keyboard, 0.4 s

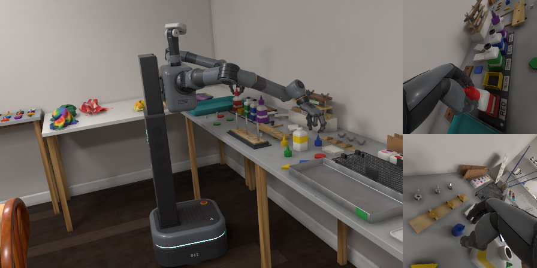R 505 583 1814, -1 100 0, 59 1 -81, 43, tips 16 17 124, 26 76 124, 6 77 125, -13 40 67. L 194 532 2638, 0 100 1, -91 0 42, 29, tips 17 -23 123, 26 -69 125, 6 -69 124, -13 -40 65. Base. Camera 669, -3 29 96, 100 10 0

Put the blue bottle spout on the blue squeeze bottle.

R> d3 f2 s7 e1 L> x16 thumb 0 -1 0 index 0 2 0 middle 0 1 0 ring 0 0 -2
